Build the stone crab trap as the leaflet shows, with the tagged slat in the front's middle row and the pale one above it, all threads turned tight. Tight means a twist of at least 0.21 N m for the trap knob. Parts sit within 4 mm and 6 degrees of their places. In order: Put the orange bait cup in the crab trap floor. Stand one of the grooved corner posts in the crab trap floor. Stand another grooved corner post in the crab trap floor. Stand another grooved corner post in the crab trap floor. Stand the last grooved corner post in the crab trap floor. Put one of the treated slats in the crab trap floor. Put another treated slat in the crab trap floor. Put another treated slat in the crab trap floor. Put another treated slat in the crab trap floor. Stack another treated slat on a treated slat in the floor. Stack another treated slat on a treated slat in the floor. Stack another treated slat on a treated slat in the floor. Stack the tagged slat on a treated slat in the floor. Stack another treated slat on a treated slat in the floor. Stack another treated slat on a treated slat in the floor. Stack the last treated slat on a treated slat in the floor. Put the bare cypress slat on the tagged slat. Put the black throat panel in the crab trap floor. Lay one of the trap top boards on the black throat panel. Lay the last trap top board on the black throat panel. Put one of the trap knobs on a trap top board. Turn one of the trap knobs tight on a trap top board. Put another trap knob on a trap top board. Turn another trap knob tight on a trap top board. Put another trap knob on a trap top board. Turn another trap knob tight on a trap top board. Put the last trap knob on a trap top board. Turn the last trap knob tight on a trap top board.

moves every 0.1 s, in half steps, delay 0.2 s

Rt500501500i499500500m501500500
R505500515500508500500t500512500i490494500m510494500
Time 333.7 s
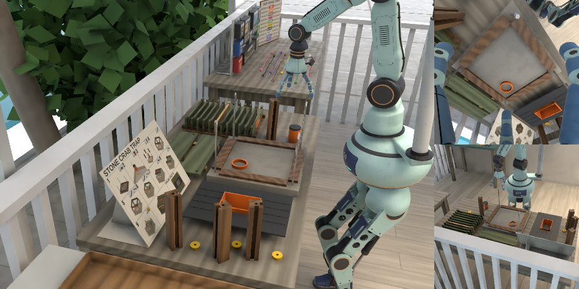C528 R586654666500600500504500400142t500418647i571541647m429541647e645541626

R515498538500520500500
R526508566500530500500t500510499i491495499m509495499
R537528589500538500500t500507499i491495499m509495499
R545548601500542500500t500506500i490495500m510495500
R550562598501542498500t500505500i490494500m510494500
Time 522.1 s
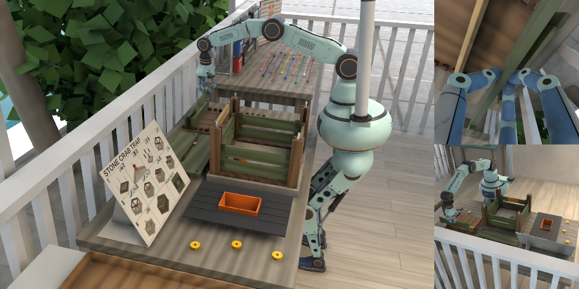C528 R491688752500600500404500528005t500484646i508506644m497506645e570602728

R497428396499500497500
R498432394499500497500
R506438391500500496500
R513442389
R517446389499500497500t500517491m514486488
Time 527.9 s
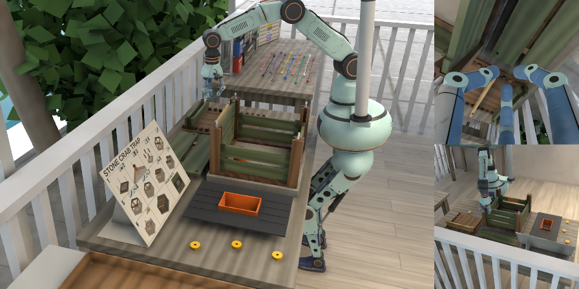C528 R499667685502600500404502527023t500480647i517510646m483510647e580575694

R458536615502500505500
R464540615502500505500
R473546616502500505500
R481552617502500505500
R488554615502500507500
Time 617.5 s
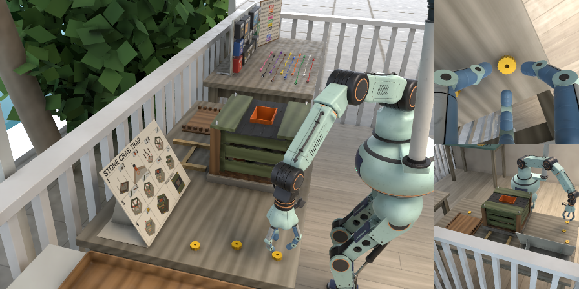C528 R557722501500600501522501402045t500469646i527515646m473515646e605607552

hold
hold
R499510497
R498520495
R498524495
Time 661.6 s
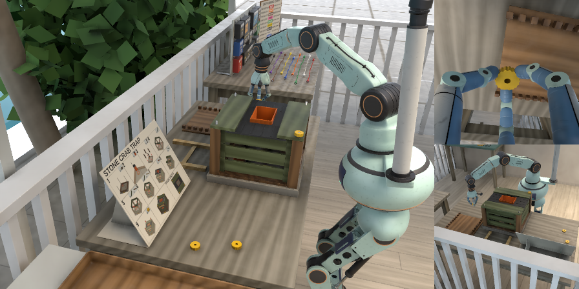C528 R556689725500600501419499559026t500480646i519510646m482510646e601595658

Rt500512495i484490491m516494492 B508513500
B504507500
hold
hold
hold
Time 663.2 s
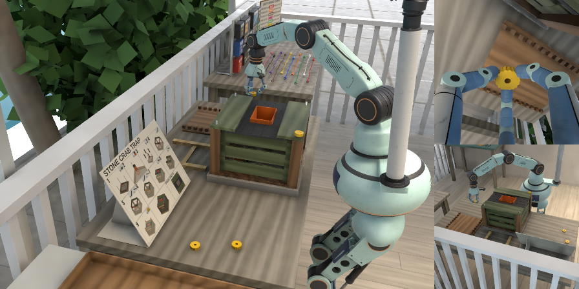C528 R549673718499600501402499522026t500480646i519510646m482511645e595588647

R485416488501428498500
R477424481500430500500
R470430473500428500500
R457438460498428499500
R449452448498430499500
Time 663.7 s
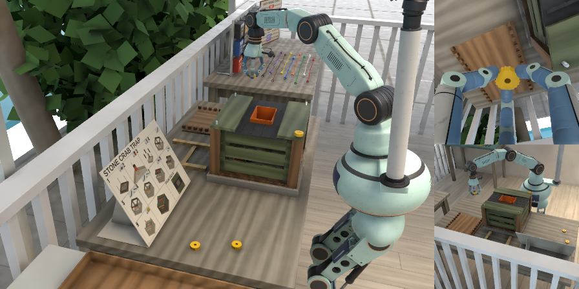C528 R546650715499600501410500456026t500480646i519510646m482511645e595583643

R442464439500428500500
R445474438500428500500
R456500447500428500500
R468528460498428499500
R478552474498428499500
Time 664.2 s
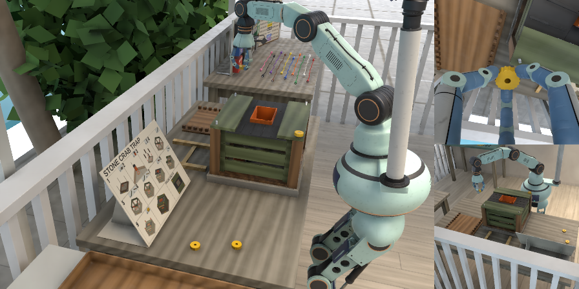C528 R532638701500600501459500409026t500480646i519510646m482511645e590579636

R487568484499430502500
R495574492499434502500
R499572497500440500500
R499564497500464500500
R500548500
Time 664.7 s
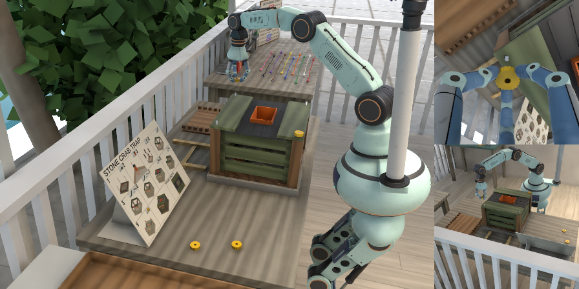C528 R527652694500600500525500403026t500480646i519510646m482511645e587579633

R500524500
R500508500500500500500
R500500500
hold
R500498500502498501500
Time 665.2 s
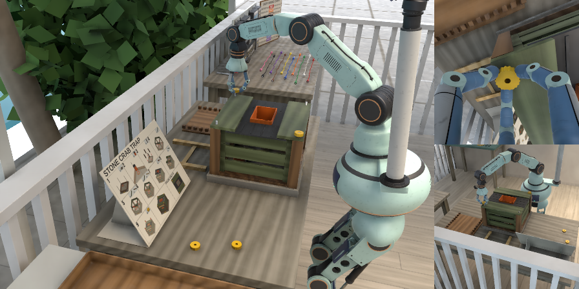C528 R527663694500600500541500409026t500480646i519510646m482511645e586581634

R500500500502488501500
R499504502500480500500
R499508502500486500500
R499508502500494500500
R500508500
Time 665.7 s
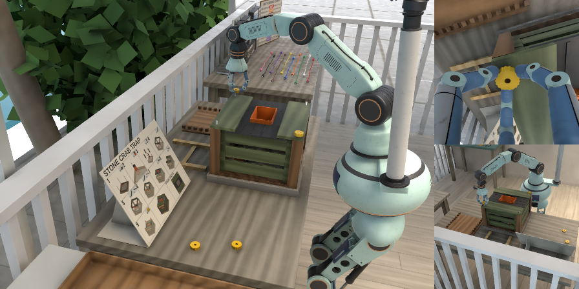C528 R527664694500600500549500413026t500480646i519510646m482511645e586581634

R500510500
R500510500
R500508500t501511495i482490490m515493493
R500506500
hold
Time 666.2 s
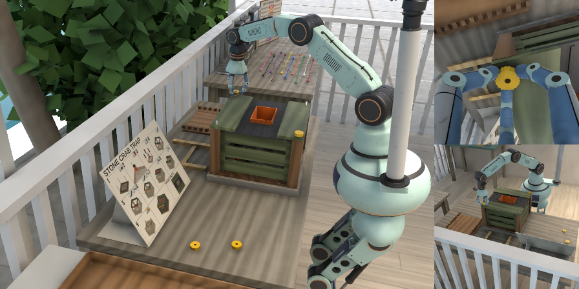C528 R526666694500600500550500414026t500480646i519511646m482511646e586582634

hold
R500502500500550500500
R500502500500598500500
R500502500500616500500
R500502500500618500500
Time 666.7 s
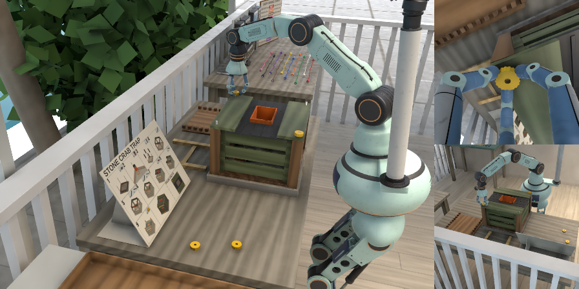C528 R527666694500600500527500404026t500480646i519510646m482511646e586582634

R500502500500620500500
R500502500500616500500
R500500500500618500500
R498500499500618500500
R497502501500618500500t501512495i481492490m514492493
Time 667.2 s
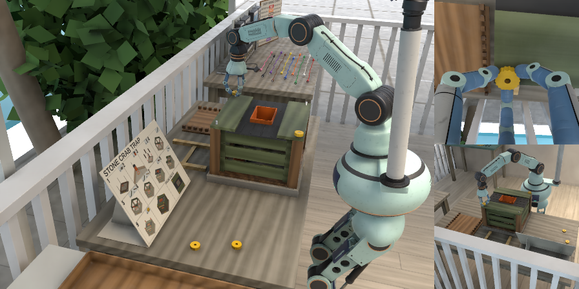C528 R527666694500600500426500433026t500480646i519510646m482511646e586582634

R497502501500616500500
R497500501500616500500
R497500501500618500500
R497500501500618500500
R497500501500616500500
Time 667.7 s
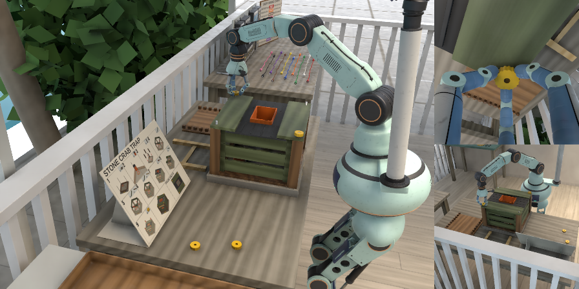C528 R527666694500600500407500538026t500479646i519510646m482510646e586582634

R497500501502618501500
R497500501502616501500
R499500504500618500500
R499500504500618500500
R499500504502618501500
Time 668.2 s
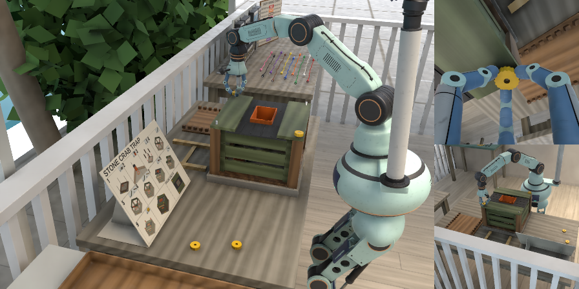C528 R527666694500600500492500600026t500479646i518510645m481510646e586582634

R499500502502618501500
R499500502500618500500
R499500504501618498500
R499500502501618498500t501512494i483491491m516494493
R499500502502618501500
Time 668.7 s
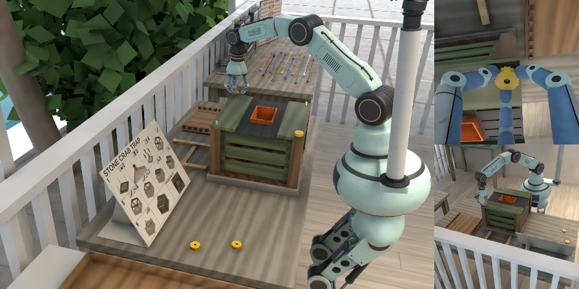C528 R527666694500600499586501550026t500479646i518511645m481510646e586582634

R501500503502618501500
R501500503501608498500t501509497i487492494m512495495
R502498501501564498500t500503499i495497498m504498498
R502498501500506500500t500499500i501501500m499500500
R503500499500448500500t500497500i502502500m497501500
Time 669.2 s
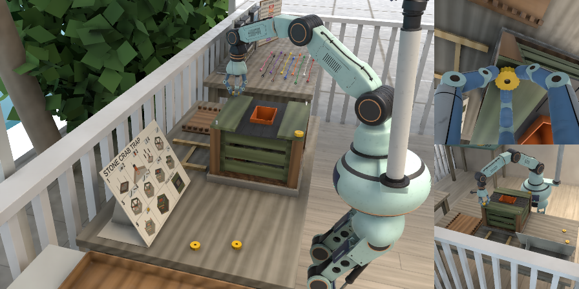C528 R526666694500600500587500451026t500480646i518511646m481511646e586582634

R502500501500406500500t500495500i504502500m496503500
R500500500500386500500t500493500i506503500m496505500
R500500500500382500500i505502500
R500500500500382500500m498502500
R500500500497386501500
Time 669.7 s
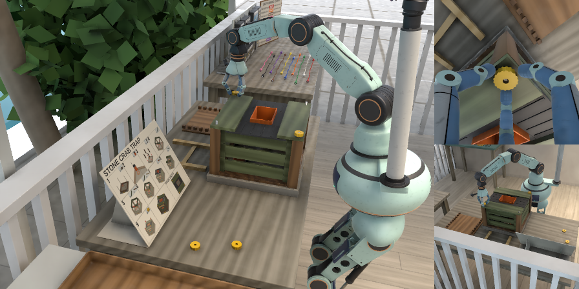C528 R527666694500600500598500518039t500473646i523514646m476514646e586582634

R500500500497384501500
R500500500500384500500
R500500500500382500500i501500501
R498500499500384500500t500500501
R500500500500386500500
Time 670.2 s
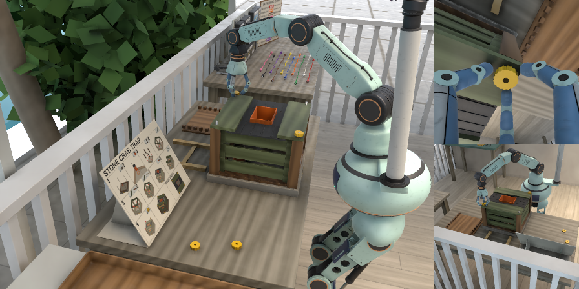C528 R527666694500600500527500596043t500471646i525515646m474515646e586582634

R500500500498386499500
R500500500498384499500
R500500500500382500500
R500500500500384500500
R500500500498384499500
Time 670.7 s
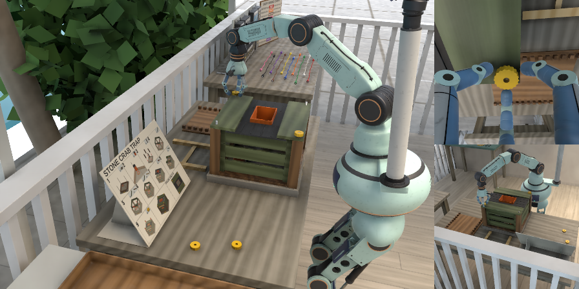C528 R527666694500600500426500568043t500471647i526515647m474515646e585582634

R500500500498384499500
R500500500499386502500
R501500498499384502500
R500500500500384500500
R500500500500384500500
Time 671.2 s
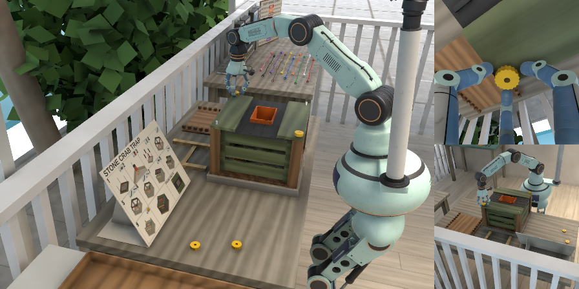C528 R527666694500600500406500465043t500471647i526515647m474515646e586582634

R500500500500386500500
R500500500500386500500
R500500500500384500500t500507500i494497500m504497501
R500500500500382500500t500513500i489494500m510494501
R500500500500392500500t500513499i489494499m510494500
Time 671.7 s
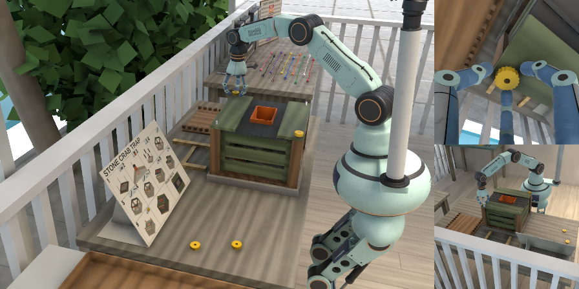C528 R527666694500600500489500401043t500471647i526515647m474515646e586582634

R500500500500434500500t500503499i490494499m511494499
Rt500505497i494496497m507497496
R500500500500496500500t500511494i488492492m514494492
R500500500t500516492i483490489m519491489
Rt500513494i486492492m516493492
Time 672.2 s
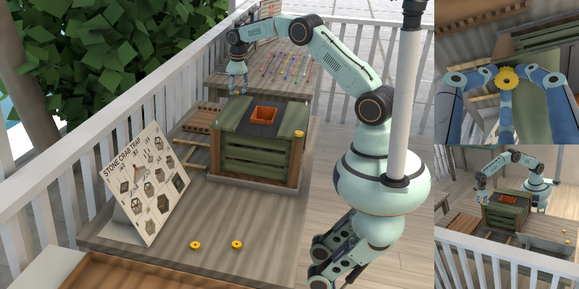C528 R527666694500600500550500413028t500478647i518510648m480510648e586582634

R500498500500510500500t500510496i489493494m513495494
R500498500500550500500
R500498500500594500500m512494494
R501498498502614501500i487493494m512493494
R501498498502618501500t500512495i484493492m513491493
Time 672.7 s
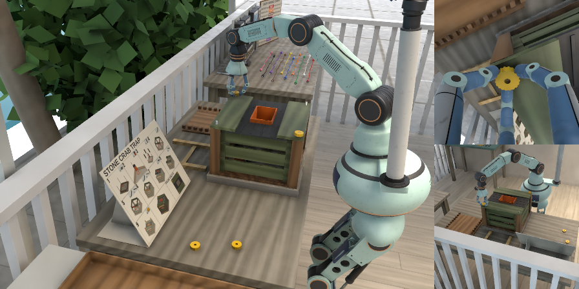C528 R527667694500600500527500404027t500480646i519510647m481511646e586582634

R501498498500616500500t500513494i483492491m515490492
R500498500500616500500t500514493i482492490m516490491
R500498500500618500500t500514494i482491491
R500498500500616500500
R500498500500618500500
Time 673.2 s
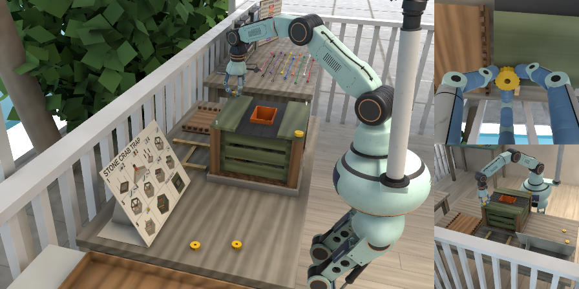C528 R527667694500600500425500434026t500480646i519510646m481511646e586582634

R498498499500618500500
R498496499500616500500
R500496500502618501500
R500498500502616501500
R499498502500620500500
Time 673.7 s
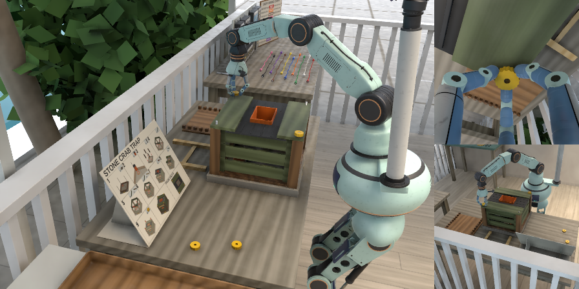C528 R527667694500600500407500537026t500479646i519510646m481511646e586582634

R499496502500620500500
R499496502500616500500
R499498502500618500500
R499496502503616499500
R499496502503616499500
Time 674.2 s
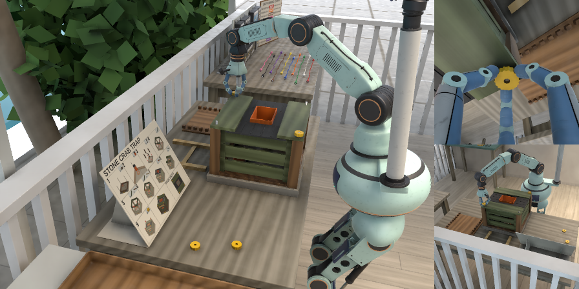C528 R527667694500600499494501600026t500479647i519509646m481510646e586582634

R499496502502618501500i483493491
R501496503500616500500
R501496503500618500500
R502496501501618498500
R502496501503618499500
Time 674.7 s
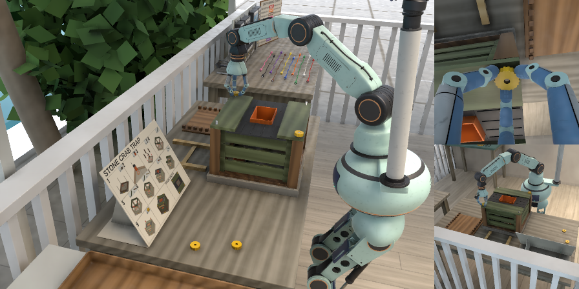C528 R527667694500600499587501550026t500480647i518510646m481510646e586582634

R502496501503618499500
R502496501500606500500t500511495i487493494m512493494
R502496501500562500500t500504498i495498498m504497498
R502496501500508500500t500499500i501500500m499500500
R503496499500448500500t500497500i503502500m498501500
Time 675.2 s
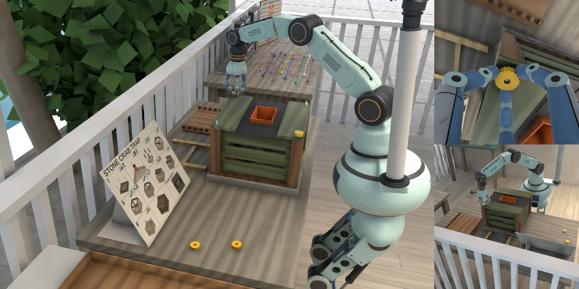C528 R527667694499600500587500451026t500480646i518510646m480510646e586582634

R501498498500404500500t500495500i504502500m497503500
R500500500500386500500t500492500i507504500m495505500
R500500500498386499500i505503500m496503500
R500500500498384499500t500497500m498502500
R500502500500382500500
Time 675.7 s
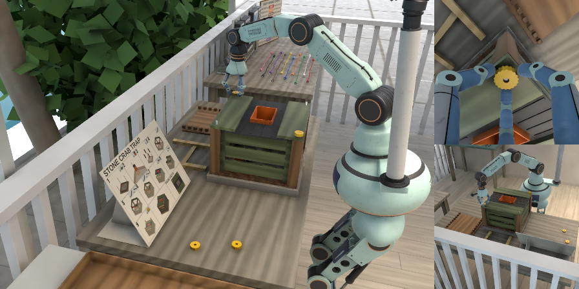C528 R527666694500600500599500517040t500472647i524514647m475514647e586582634

R500502500500386500500
R500500500500384500500
R500500500497384501500
R500500500498384499500
R500500500500384500500
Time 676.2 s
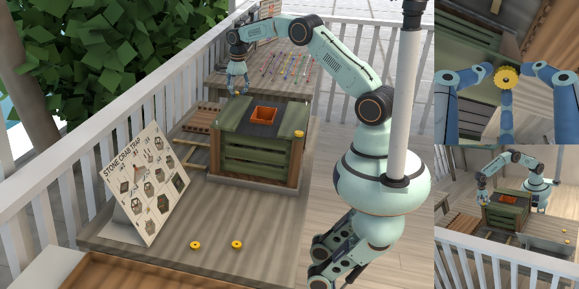C528 R527666694500600500529500596043t500470647i526515646m474515647e586582634

R500500500500382500500
R500500500498384499500
R500500500498384499500
R500500500499384502500
R500500500499384502500
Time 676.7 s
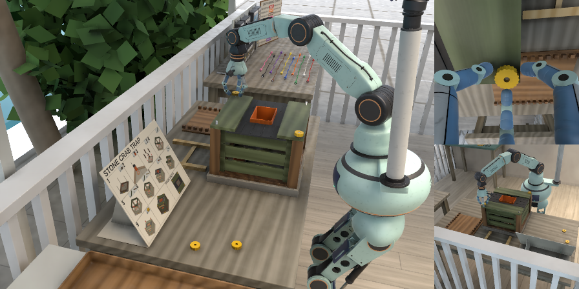C528 R527666694501600500427500568043t500470647i526515646m474515647e585582634

R500500500500384500500
R500500500500386500500
R498500499500386500500
R500498500500384500500
R500500500500382500500
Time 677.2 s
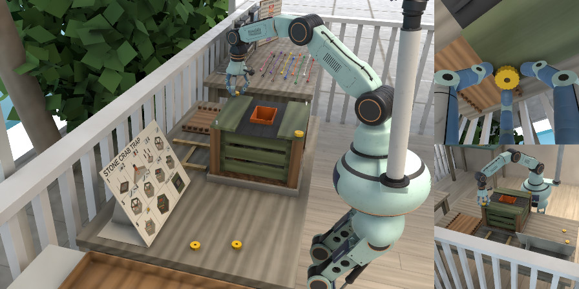C528 R527666694500600500406500466043t500470647i526515646m474515647e586582634

R500500500500386500500
R500500500500384500500
R500500500500384500500t500506500i495497500m505497500
R500500500500384500500t500512500i490494500m511494500
R500500500500394500500t500512500i490494500m511494500
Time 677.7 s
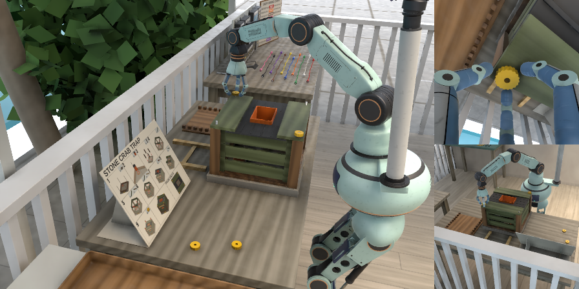C528 R527666694500600500489500401043t500471647i526515646m475515647e586582634

R500500500500432500500t500511500i490494500m510494500
Rt500503498i497498498m506498497
Rt500508495i490494494m513494493
R501502498500500500500t500513492i484490489m520490488
Rt500514493i483489490
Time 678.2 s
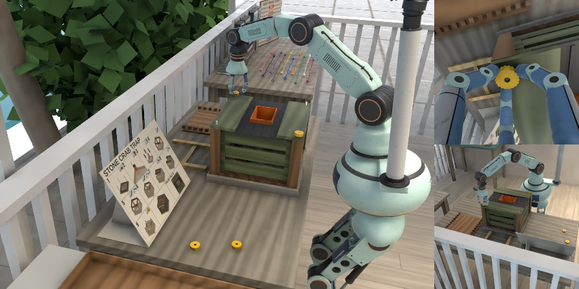C528 R527666694500600500549500413028t500479648i519511648m480511648e586582634

Ri483490491
R502498501500508500500t500510496i489493495m514495494
R502498501500550500500
R502498501500594500500t500511495i487493493m516494492
R502500501500614500500t500513494i484492492m517491491
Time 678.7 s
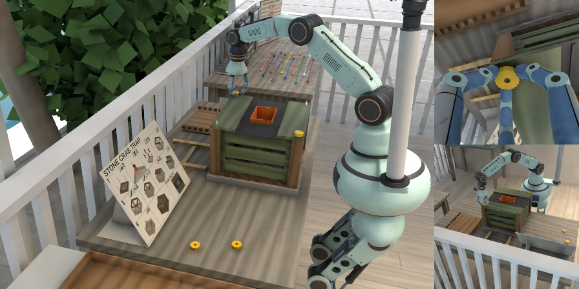C528 R527666694500600500543500410026t500480647i519510646m481511647e586582634

R502500501500618500500t500514493i482492490m518490490
R503498499500618500500
R501498498500620500500t500513494
R501498498500618500500i482491491
R501498498500618500500
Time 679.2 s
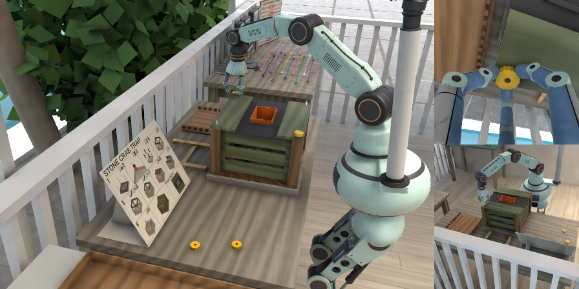C528 R527667694499600500442500419026t500480646i519510646m482511647e586582634

R501498498500618500500
R498498499500616500500
R498498499500618500500
R498498499500618500500
R498498499500616500500
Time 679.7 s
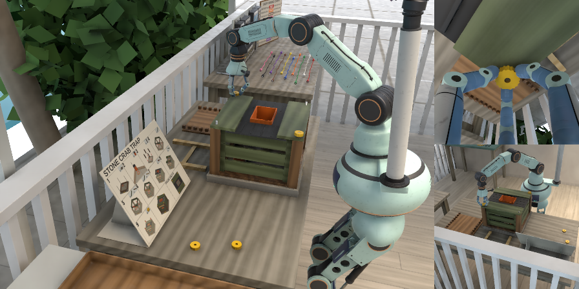C528 R527667694500600500401500517026t500480646i519510646m482511646e586582634

R498498499500616500500i481493491
R498498499500616500500
R497498501502618501500
R499498502502620501500
R499498502502620501500
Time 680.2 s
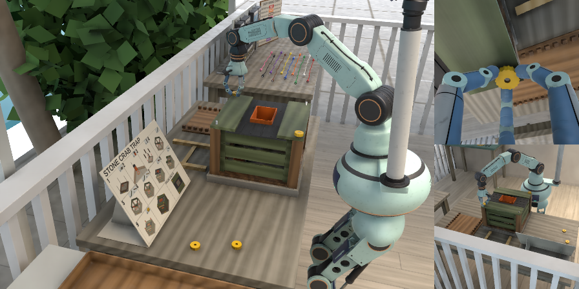C528 R527667694500600500471500596026t500480646i519510646m482510646e586582634

R499498502500616500500
R499498502500618500500
R499498502502618501500
R499498502503616499500
R501498503500618500500
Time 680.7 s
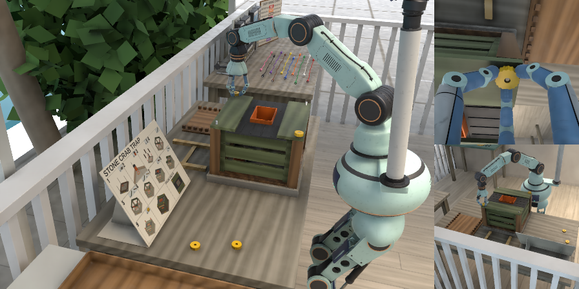C528 R527667694500600500574500567026t500480646i519511646m482510646e586582634

R501498503500618500500
R501498503501616498500
R501498503501608498500t500510496i486494494m514493494
R504498501502564501500t500503499i495498498m505497498
R504498501500508500500t500499500i501500500m499500500
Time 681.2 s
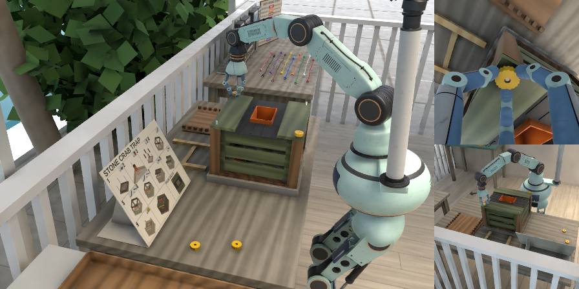C528 R526667694500600500594500465026t500480646i519511646m481510647e585582634

R504500501500448500500t500497500i503502500m498501500
R502500501500404500500t500496500i504503500m497503500
R502500501500386500500t500492500i507504500m495505499
R500500500500384500500t500492499i504502500m496504499
R500500500500384500500t500496500m497502500
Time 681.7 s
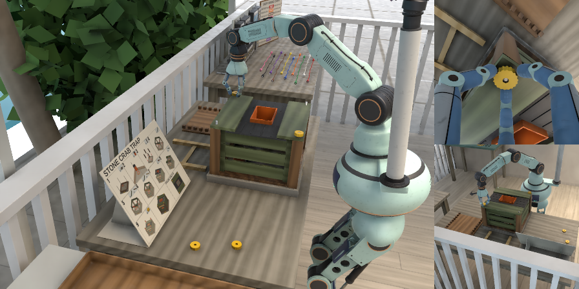C528 R527667694500600500600500495034t500475647i522513646m478512647e586582634

R500500500498382499500
R500500500498382499500
R500500500500384500500t500501500
R500500500499386502500
R500500500497386501500
